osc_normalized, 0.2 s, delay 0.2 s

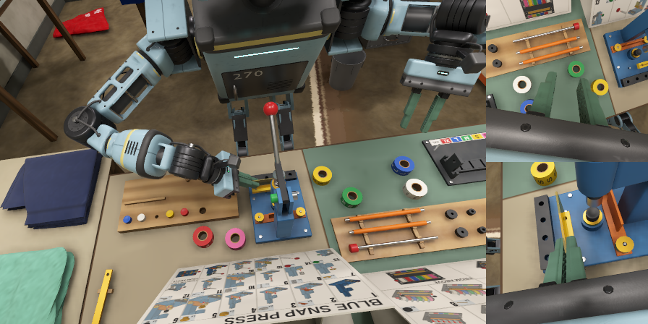R 435 -80 89, 0 72 -70, 100 0 0, 2. L 447 274 283, 46 -24 -85, -46 -89 0, 28. Base. Camera 771 -83 734, -54 -2 -84, 10 99 -9

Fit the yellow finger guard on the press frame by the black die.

[0.003, 0.039, -0.048, 0.014, 0.004, 0.002, 0.99, 0.000, 0.000, 0.000, 0.000, 0.000, 0.000, 0.49, 0.000, 0.000, 0.000]
